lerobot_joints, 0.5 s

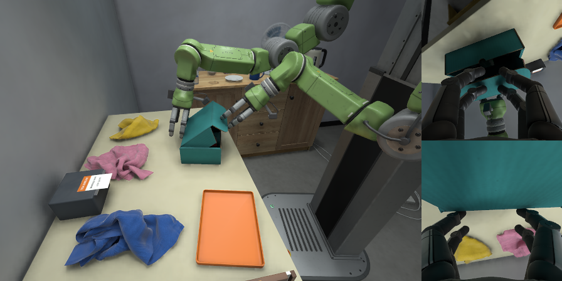R joints -15 10 37 51 148 103 73, 604 -58 805, 22 6 -97, 0 100 6, 89, tips 18 -53 146, 18 52 147, -18 53 147, -18 -53 147. L joints -54 -16 10 116 -9 -95 -31, 424 -19 858, 74 0 -67, 24 93 27, 24, tips 19 20 147, 18 -20 147, -18 -16 144, -18 20 147. Torso joints 708. Base. Camera 473 572 1179, 2 -82 -57, -100 -2 0
{"right_j1.pos": -14.9, "right_j2.pos": 10.4, "right_j3.pos": 36.7, "right_j4.pos": 51.4, "right_j5.pos": 147.8, "right_j6.pos": 103.2, "right_j7.pos": 72.9, "right_grip.pos": 71, "right_thumb_x.pos": 18.1, "right_thumb_y.pos": -53.1, "right_thumb_z.pos": 146.3, "right_index_x.pos": 18.4, "right_index_y.pos": 52.3, "right_index_z.pos": 147.0, "right_middle_x.pos": -18.4, "right_middle_y.pos": 52.6, "right_middle_z.pos": 146.8, "right_ring_x.pos": -18.4, "right_ring_y.pos": -52.9, "right_ring_z.pos": 146.7, "left_j1.pos": -54.1, "left_j2.pos": -16.5, "left_j3.pos": 9.6, "left_j4.pos": 116.0, "left_j5.pos": -9.2, "left_j6.pos": -94.7, "left_j7.pos": -31.2, "left_grip.pos": 19, "left_thumb_x.pos": 19.4, "left_thumb_y.pos": 19.9, "left_thumb_z.pos": 146.8, "left_index_x.pos": 18.4, "left_index_y.pos": -19.7, "left_index_z.pos": 146.7, "left_middle_x.pos": -18.4, "left_middle_y.pos": -16.1, "left_middle_z.pos": 144.0, "left_ring_x.pos": -18.4, "left_ring_y.pos": 19.6, "left_ring_z.pos": 146.6, "t1.pos": 708.4, "forward.pos": 0.0, "left.pos": 0.0, "turn_left.pos": 0.0}

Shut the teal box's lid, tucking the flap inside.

{"right_j1.pos": -14.8, "right_j2.pos": 10.1, "right_j3.pos": 36.9, "right_j4.pos": 51.5, "right_j5.pos": 147.8, "right_j6.pos": 103.7, "right_j7.pos": 72.3, "right_grip.pos": 72, "right_thumb_x.pos": 19.1, "right_thumb_y.pos": -53.1, "right_thumb_z.pos": 147.3, "right_index_x.pos": 18.4, "right_index_y.pos": 54.2, "right_index_z.pos": 145.8, "right_middle_x.pos": -18.4, "right_middle_y.pos": 52.9, "right_middle_z.pos": 146.7, "right_ring_x.pos": -18.4, "right_ring_y.pos": -53.2, "right_ring_z.pos": 146.7, "left_j1.pos": -50.2, "left_j2.pos": -13.1, "left_j3.pos": 9.3, "left_j4.pos": 111.9, "left_j5.pos": -5.9, "left_j6.pos": -93.6, "left_j7.pos": -25.2, "left_grip.pos": 19, "left_thumb_x.pos": 18.2, "left_thumb_y.pos": 20.0, "left_thumb_z.pos": 146.9, "left_index_x.pos": 18.4, "left_index_y.pos": -19.0, "left_index_z.pos": 146.7, "left_middle_x.pos": -18.4, "left_middle_y.pos": -27.2, "left_middle_z.pos": 149.0, "left_ring_x.pos": -18.4, "left_ring_y.pos": 20.7, "left_ring_z.pos": 146.1, "t1.pos": 708.3, "forward.pos": 0.1, "left.pos": 0.0, "turn_left.pos": 0.0}
